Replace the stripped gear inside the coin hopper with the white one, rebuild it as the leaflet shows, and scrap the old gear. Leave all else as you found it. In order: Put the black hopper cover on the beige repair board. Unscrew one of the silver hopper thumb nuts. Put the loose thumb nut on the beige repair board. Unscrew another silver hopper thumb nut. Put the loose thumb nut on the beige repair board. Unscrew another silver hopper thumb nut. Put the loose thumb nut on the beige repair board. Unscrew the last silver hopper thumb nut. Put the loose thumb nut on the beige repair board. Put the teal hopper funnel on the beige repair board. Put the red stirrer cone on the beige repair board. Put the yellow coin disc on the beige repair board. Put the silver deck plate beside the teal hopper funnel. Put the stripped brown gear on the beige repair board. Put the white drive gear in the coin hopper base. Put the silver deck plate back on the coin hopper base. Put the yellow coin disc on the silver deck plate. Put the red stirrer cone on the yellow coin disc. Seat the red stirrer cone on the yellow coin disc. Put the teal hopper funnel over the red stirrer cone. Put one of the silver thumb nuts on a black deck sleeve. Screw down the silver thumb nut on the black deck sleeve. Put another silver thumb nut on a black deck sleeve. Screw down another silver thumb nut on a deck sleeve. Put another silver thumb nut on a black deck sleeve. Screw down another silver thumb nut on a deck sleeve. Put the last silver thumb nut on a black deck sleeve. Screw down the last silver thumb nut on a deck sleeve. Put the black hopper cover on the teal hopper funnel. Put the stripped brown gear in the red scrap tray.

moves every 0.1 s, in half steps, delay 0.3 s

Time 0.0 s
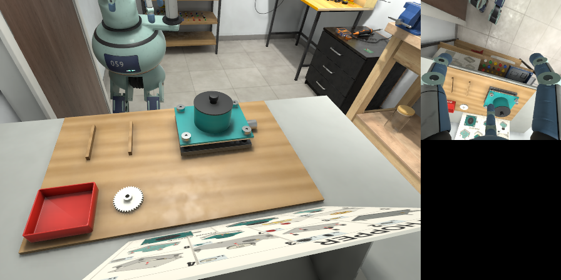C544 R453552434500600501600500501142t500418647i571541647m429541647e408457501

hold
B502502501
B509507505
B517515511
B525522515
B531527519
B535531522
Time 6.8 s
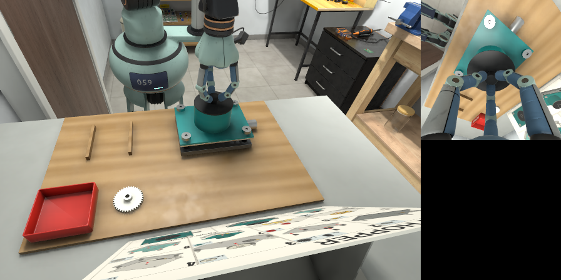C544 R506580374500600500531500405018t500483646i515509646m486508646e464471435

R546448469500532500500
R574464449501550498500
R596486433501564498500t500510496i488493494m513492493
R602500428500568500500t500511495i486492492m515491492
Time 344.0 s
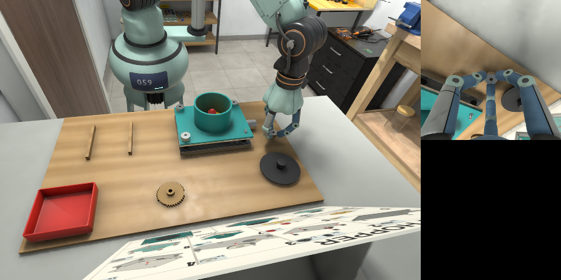C544 R548605370500600500530500405018t500483646i516509646m486508647e493498421

R487452496499398502500t500509496i489493494m512494494
R483456494499398502500t500510495i488493493m513493493
R475460492500398500500i487493493
R466468489499396502500
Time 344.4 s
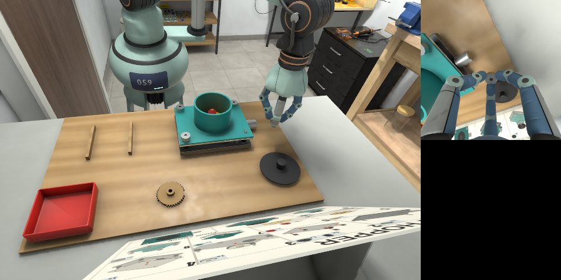C544 R546592370500600500581500441018t500483646i516509646m486508646e489492424

R460480487497396501500
R456490486499396502500i487492493
R454498485499396502500
R454504485499398502500
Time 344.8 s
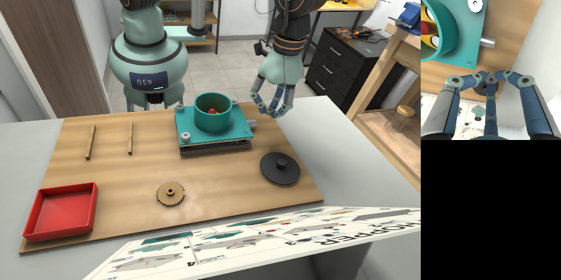C544 R539585368501600500599499515018t500483646i515509646m486508646e483487426

R461516489499414502500
R473524491500436500500
R487516496500464500500
R496506499
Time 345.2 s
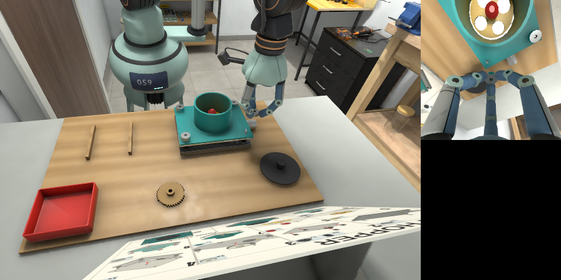C544 R530586365500600500563500577018t500483646i516509646m486508646e479485425

R500500500t500508496i489494494m511494494
Rt500506497i491495496m509495496
R500500500
R500504500t500507497
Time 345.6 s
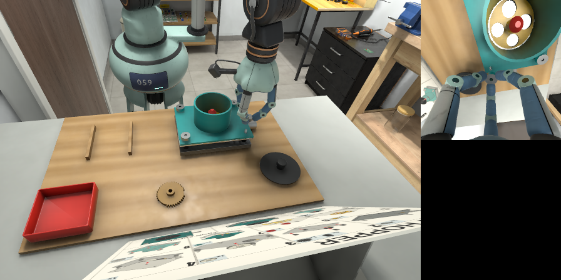C544 R528588364500600500550499586018t500483646i516509646m486508646e478485424

R502510501
R503512499
R503512499
R500510500
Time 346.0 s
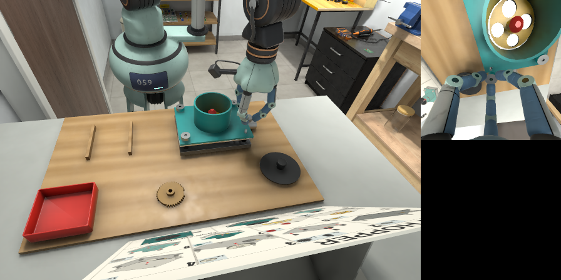C544 R528589364500600500551500586018t500483646i516509646m486508647e479485424

R500508500
R500508500
R500508500
R500510500
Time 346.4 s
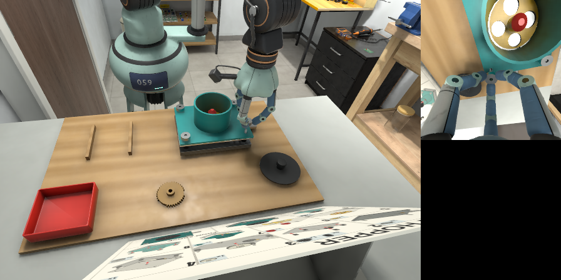C544 R528591364500600500551500586018t500483646i516509646m486508647e479486423

R500510500
R500510500
R500508500
R500508500
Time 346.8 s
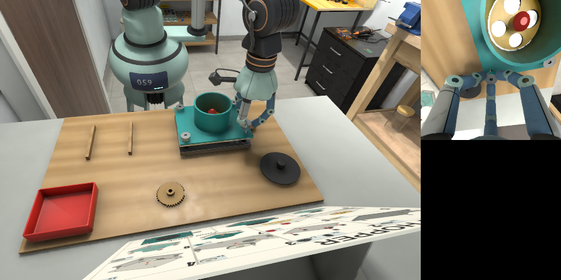C544 R528593364500600500551500586018t500483646i516509646m486508647e480487422

R500508500
R500510500
R500510500
R500508500
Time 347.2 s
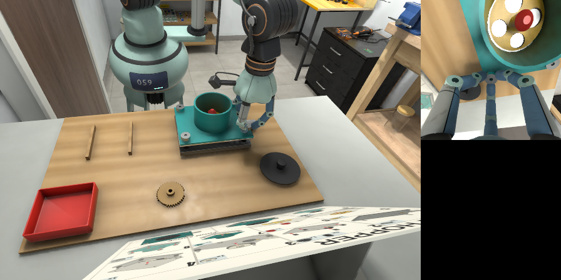C544 R528595364500600500551500586018t500483646i516509646m486508647e480488422

R500508500
hold
hold
R500502500500546500500t500508497i489494495m510494495
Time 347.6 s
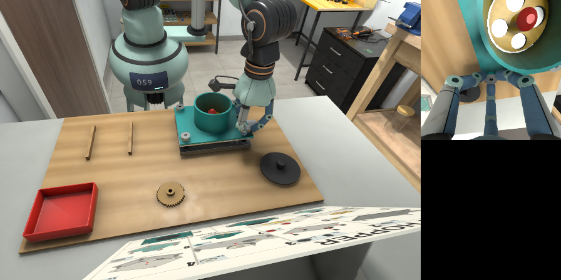C544 R529597364500600500551500586018t500483646i516509646m486508647e481489421

R500502500500594500500
R500502500500610500500
R500502500501604498500t500506497i492496496m507495496
R502502501501566498500t500502499i497499499m502499499
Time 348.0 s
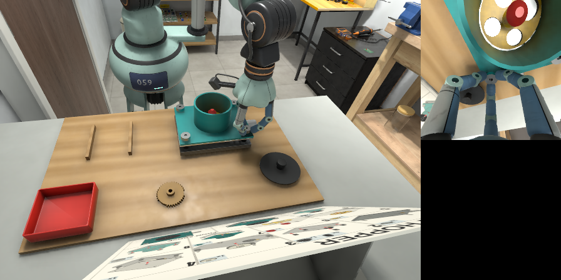C544 R528597364500600500577500564018t500483646i516508646m486508647e481489421

R501502503500524500500t500499500i501501500m499501500
Rt500497500i503502500m497502500
Rt500495500i504503500m496503500
R500500500t500494500i505503501m493504500
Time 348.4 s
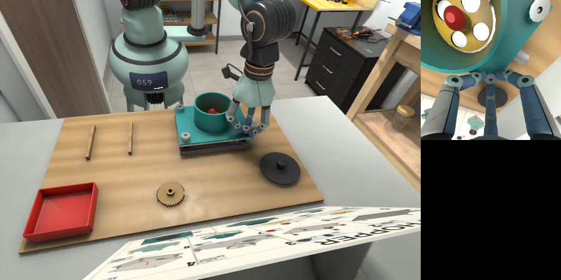C544 R528597364500600500598500520020t500482647i516509646m485508647e481489421

Rt500496500i503502501m495503500
Rt500499500
R500498500
R500486500
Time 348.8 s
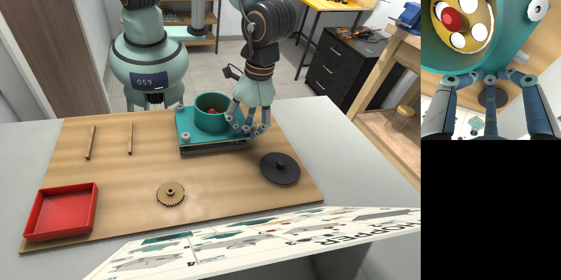C544 R528598364500600500598500520032t500475647i521512647m479512647e481489421

R500474500500498500500t500505500i495497500m504497500
R500470500500486500500
R500474500500466500500t500505500i495497500m505497500
R499478502500432500500t500505500i495497500m505497500
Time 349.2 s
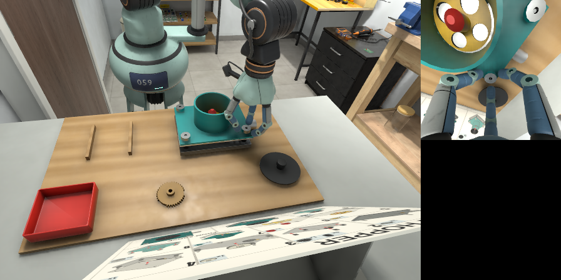C544 R528595364500600500598500520033t500476647i521512647m479513647e480488422

R497484501499404502500t500505500i495497500m505497500
R497494501499390502500t500505500i494497500m505497500
R500504500499388502500t500505500i494497500m505497500
R500510500499388502500t500505500i494497499m505497500
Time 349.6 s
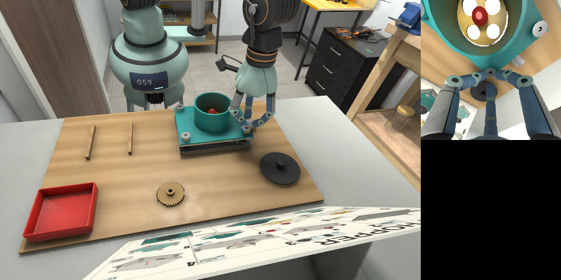C544 R528590364500600500578500563017t500484647i514508647m485508647e479485424

R500514500499386502500t500505500i494497499m505497499
R500516500500388500500t500505500i495497499m505497499
R500516500500402500500t500505500m505497500
R500520500500486500500t500505500m505498500
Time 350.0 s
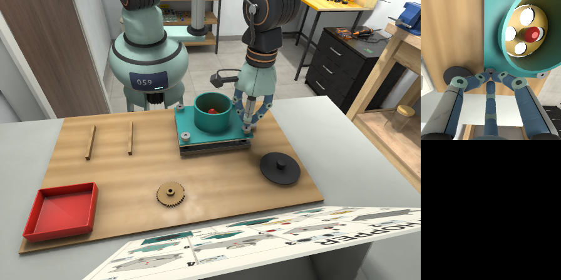C544 R528591364500600500504500600003t500490647i507504647m491505647e479486423

R500524500500572500500t500505498i494496497m505497497
R500518500500612500500t500506497i492495496m506497496
R500518500501620498500t500508495i489493494m510494494
R500518500503620499500t500509496i489493494
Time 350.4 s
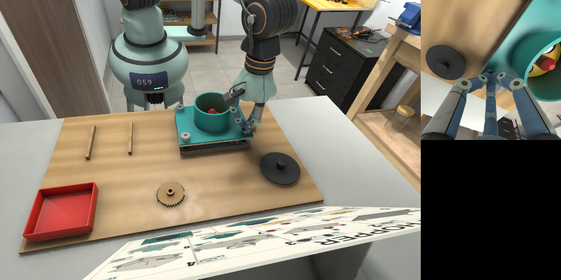C544 R528594364500600500479500598000t500493648i507504648m493504648e480487422

R500518500503618499500
R500518500502620501500t500508496
R500518500502622501500
R500518500503620499500
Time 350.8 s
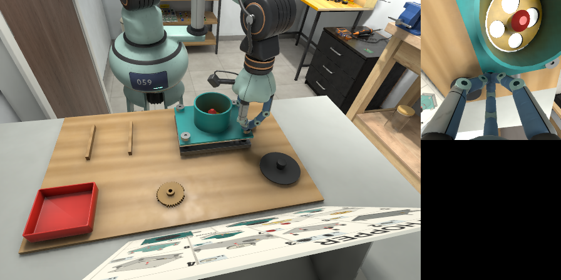C544 R528595364501600500570500571000t500494647i506504647m494504647e480487422

R500518500503620499500
R500518500503620499500
R500518500503620499500
R500518500502620501500
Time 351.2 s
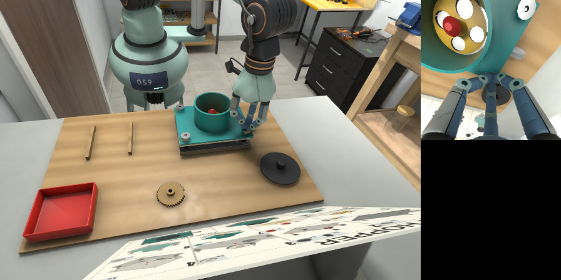C544 R528595364500600500600500501000t500494647i506504647m494504647e480487422

R500518500502620501500
R500518500500620500500
R499518502501620498500
R499518502503622499500
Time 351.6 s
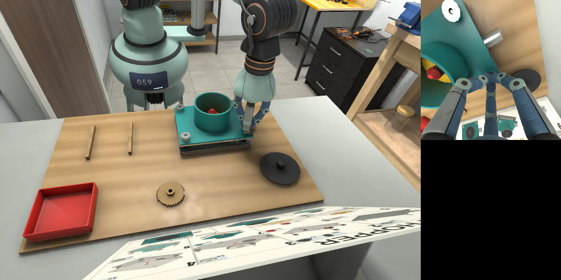C544 R528595364500600500563500423000t500494647i506504647m494504647e480488422

R500518500503622499500
R499518502503620499500
R499518502503622499500
R501518503502622501500
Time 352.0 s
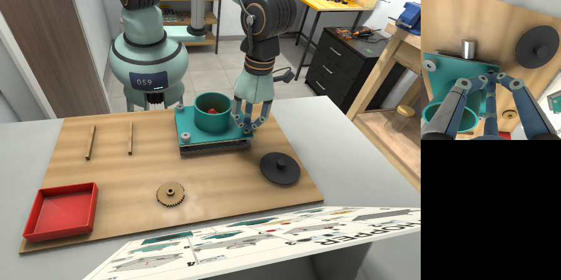C544 R528595364500600500469500405000t500494647i506503647m494504647e480487422

R501518503502622501500
R501518503503620499500
R502518501503622499500
R502518501503622499500
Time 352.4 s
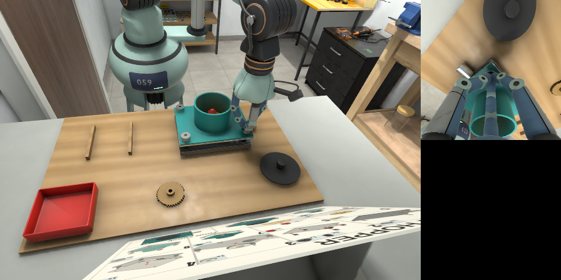C544 R528595364500600499406500465000t500494647i506503647m494504647e480487422

R502514501500604500500
R502496501500520500500
R502478501500432500500
R500476500500390500500m510494494
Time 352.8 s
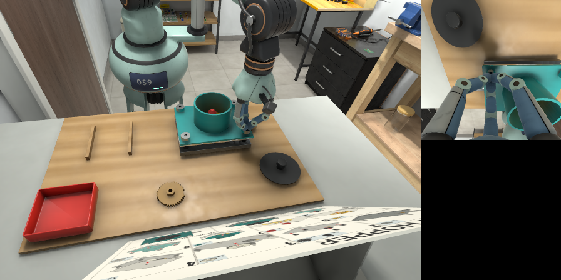C544 R528595364500600499412500547000t500493647i506503647m494504647e480487422

R499490502499382502500
R500502500499380502500
R500504500499382502500
R500504500500382500500
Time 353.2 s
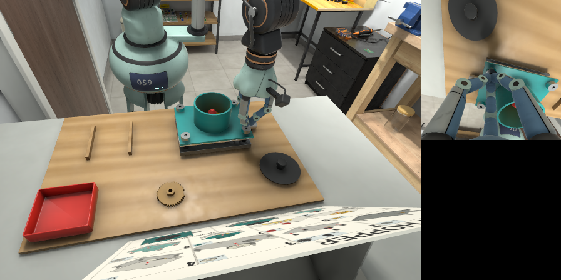C544 R528591364500600500402500482000t500493647i506504647m494504647e479486423

R500504500500382500500
R500504500499382502500t500506497i493495496m507496496
R500504500499382502500t500505498i493496497m506497497
R500504500499380502500t500504498i494497497m505497497
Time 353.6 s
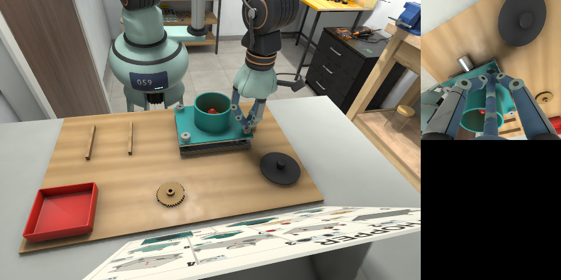C544 R528592364500600500453500412000t500493647i506504647m494504647e479486423

R500504500500382500500
R500504500500380500500
R500504500499382502500
R500504500499380502500
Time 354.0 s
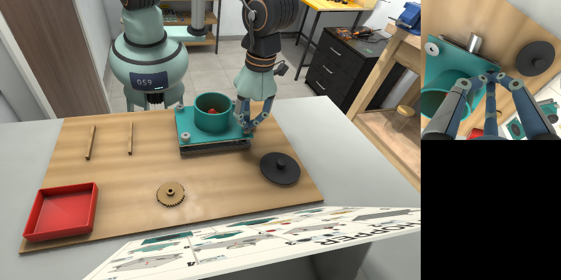C544 R528593364500600500539500408000t500493647i506504648m493504647e480487423

R500502500499382502500
R500500500499382502500
R500500500499380502500
R500500500500380500500
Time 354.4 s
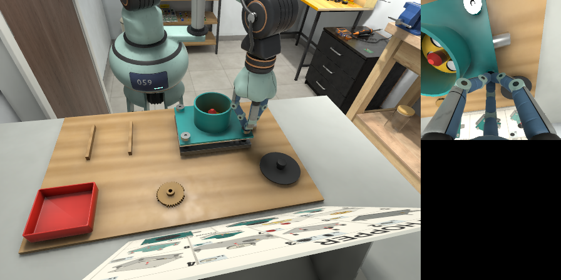C544 R528594364500600500596500472000t500493647i506504648m493504647e480487423

R500500500500384500500
R500500500497382501500
R500500500497382501500t500504498
R500500500499380502500
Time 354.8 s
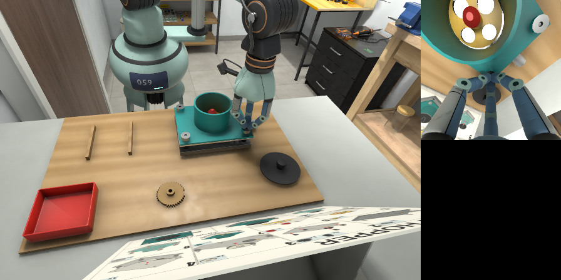C544 R528594364500600500582500557000t500493647i506504648m493504647e480487422

R500500500499382502500t500504497i494498496
R500502500500382500500
R500500500500390500500m505497497
R500500500499432502500i495498497
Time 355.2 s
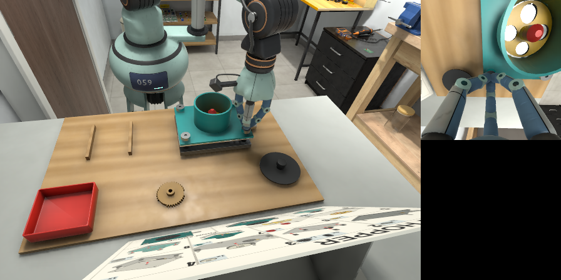C544 R528594364500600500507500600000t500493647i506504648m493504647e480487423

R500500500500476500500t500504498
R500500500500496500500
hold
hold
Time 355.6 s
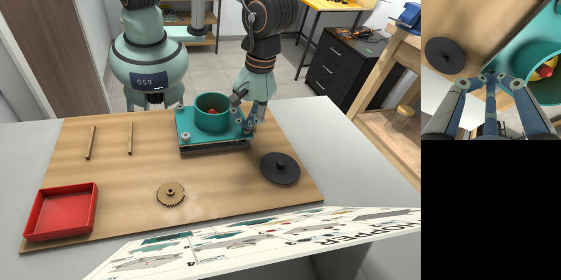C544 R528594364500600500455500589000t500493647i506504647m493504647e480487423

R500514500500550500500
R500524500501600498500
R500518500501618498500m504497497
R500516500501618498500t500507496i491495495m508495495
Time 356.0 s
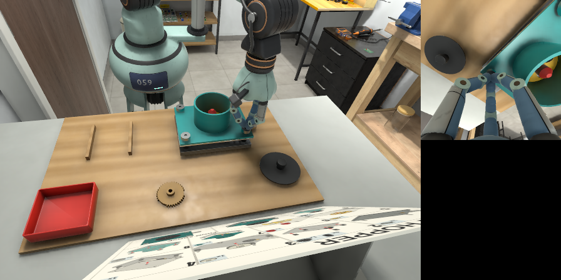C544 R528595364500600500468500595000t500493647i506504647m493504647e480487422

R502516501502618501500i490495495m509494495
R502516501503620499500t500508497i490494495
R500516500503618499500
R500516500503618499500
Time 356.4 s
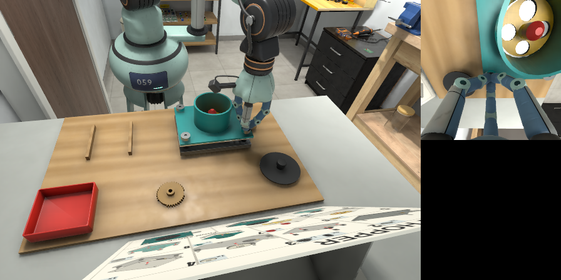C544 R528595364501600499544500590000t500493646i506503646m494504646e480487422

R500516500502618501500i490494495m509494495
R502516501502618501500t500508497i489493495m510494495
R502516501501620498500
R500516500501620498500
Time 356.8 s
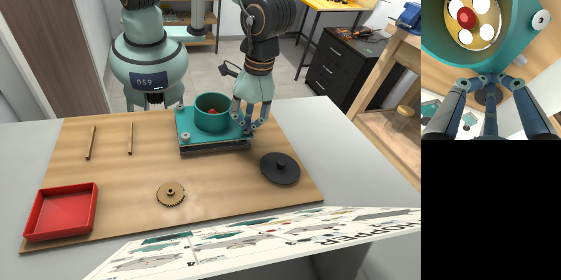C544 R528595364500600500599500512000t500494646i506504647m494504647e480488422

R500518500503618499500t500508496
R500518500503620499500
R500518500501618498500
R500518500501618498500
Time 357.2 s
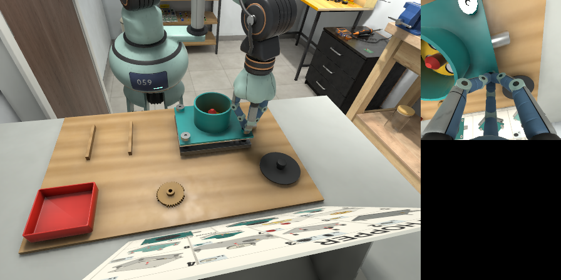C544 R528595364500600499578499438000t500494647i505503647m494504647e480487422

R500518500503616499500
R500518500503616499500
R500518500502618501500
R500518500502618501500
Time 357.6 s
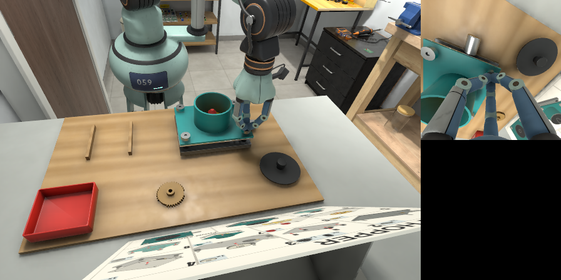C544 R528595364501600499501499400000t500493647i505503647m494504647e480487422

R500518500503620499500
R499518502503620499500
R501518503502620501500
R502518501502618501500
